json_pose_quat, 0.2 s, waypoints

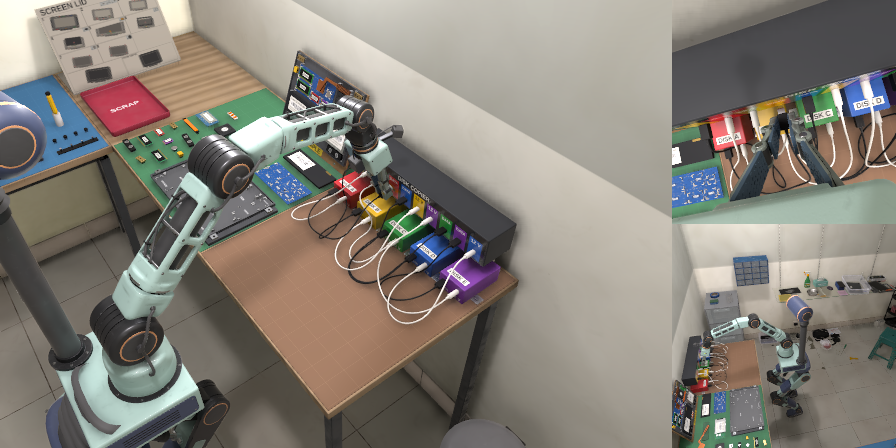R 723 70 130, 35 0 -94, 1 -100 0, 16. Base. Camera -32 -771 1082, 42 59 -69, 80 -59 -1
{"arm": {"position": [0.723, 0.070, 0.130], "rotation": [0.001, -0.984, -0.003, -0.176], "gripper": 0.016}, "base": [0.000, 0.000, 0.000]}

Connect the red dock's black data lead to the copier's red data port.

{"arm": {"position": [0.725, 0.070, 0.131], "rotation": [0.002, -0.985, -0.006, -0.175], "gripper": 0.000}}
